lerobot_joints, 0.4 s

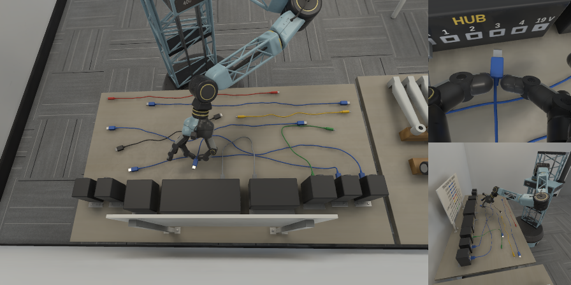R joints -37 105 -76 122 142 56 36, 659 -340 72, 46 -50 -73, -71 -70 3, 8, tips 0 -20 159, 30 94 176, 0 11 162, -30 95 176. Torso joints 569. Base. Camera 992 -383 976, -36 14 -92, 53 85 -7
{"j1.pos": -37.1, "j2.pos": 105.4, "j3.pos": -76.1, "j4.pos": 121.7, "j5.pos": 142.3, "j6.pos": 55.7, "j7.pos": 36.5, "grip.pos": 5, "thumb_x.pos": 0.0, "thumb_y.pos": -20.4, "thumb_z.pos": 159.4, "index_x.pos": 30.3, "index_y.pos": 94.2, "index_z.pos": 175.9, "middle_x.pos": 0.0, "middle_y.pos": 11.2, "middle_z.pos": 161.8, "ring_x.pos": -30.3, "ring_y.pos": 95.2, "ring_z.pos": 175.7, "t1.pos": 568.7, "forward.pos": 0.0, "left.pos": 0.0, "turn_left.pos": 0.0}

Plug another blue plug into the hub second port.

{"j1.pos": -33.2, "j2.pos": 105.9, "j3.pos": -74.8, "j4.pos": 118.2, "j5.pos": 150.0, "j6.pos": 61.9, "j7.pos": 23.2, "grip.pos": 0, "thumb_x.pos": 0.0, "thumb_y.pos": -3.2, "thumb_z.pos": 148.9, "index_x.pos": 30.3, "index_y.pos": 94.1, "index_z.pos": 175.9, "middle_x.pos": 0.0, "middle_y.pos": -15.4, "middle_z.pos": 143.0, "ring_x.pos": -30.3, "ring_y.pos": 95.0, "ring_z.pos": 175.8, "t1.pos": 568.6, "forward.pos": -0.1, "left.pos": 0.0, "turn_left.pos": 0.0}
